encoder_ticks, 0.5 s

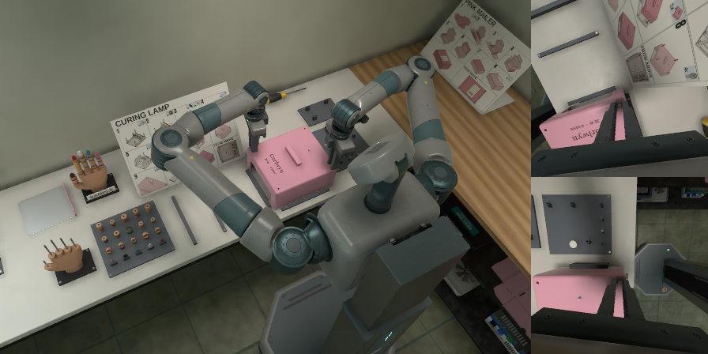R joints 92 35 -83 141 -82 94 -155, 381 -129 127, 0 0 -100, -99 15 0, 15. L joints 102 27 -99 105 -81 83 156, 572 84 126, 0 0 -100, 98 -20 0, 15. Torso joints 626. Base. Camera -354 589 1464, 49 -30 -82, -47 -88 4
3098,2449,1107,3651,1112,3117,282,15,3209,2354,919,3243,1128,2997,3818,15,626,0,0,2048

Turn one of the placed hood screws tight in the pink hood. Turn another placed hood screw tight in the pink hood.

3094,2448,1111,3651,1112,3124,205,0,3211,2353,915,3242,1131,2995,3899,0,626,0,0,2048
